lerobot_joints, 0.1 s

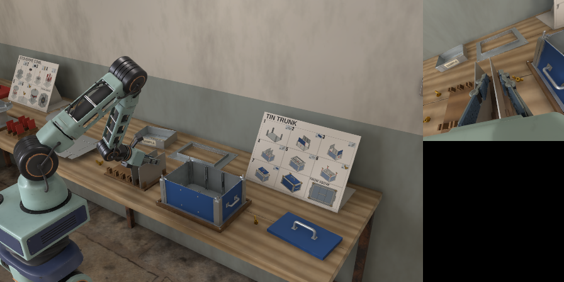R joints 23 55 35 134 13 -62 154, 569 77 108, 82 5 -57, 0 -100 -9, 30. Torso joints 442. Base. Camera -521 -1035 972, 72 53 -45, 58 -81 -3
{"j1.pos": 22.7, "j2.pos": 55.4, "j3.pos": 34.7, "j4.pos": 134.0, "j5.pos": 13.4, "j6.pos": -61.8, "j7.pos": 154.0, "grip.pos": 22, "t1.pos": 441.8, "forward.pos": 0.0, "left.pos": 0.0, "turn_left.pos": 0.0}

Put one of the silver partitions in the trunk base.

{"j1.pos": 22.6, "j2.pos": 55.4, "j3.pos": 34.7, "j4.pos": 134.0, "j5.pos": 13.4, "j6.pos": -61.7, "j7.pos": 154.1, "grip.pos": 0, "t1.pos": 441.8, "forward.pos": 0.0, "left.pos": -0.1, "turn_left.pos": 0.0}
